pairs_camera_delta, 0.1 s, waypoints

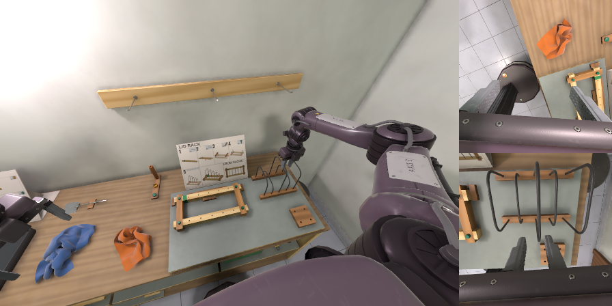R 294 64 792, 0 71 70, 96 -20 21, 28. L -435 206 351, 0 71 70, 17 -69 70, 110. Base. Camera 868, 0 -71 -70

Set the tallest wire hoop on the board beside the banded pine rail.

R: position x=+0 y=-9 z=+10 rotation rx=+0.4 ry=+1.8 rz=+1.4 | L: position x=+0 y=+0 z=-1 rotation rx=+0.1 ry=-0.1 rz=+0.1 | base forward=+0 left=+0 turn_left=+0.0
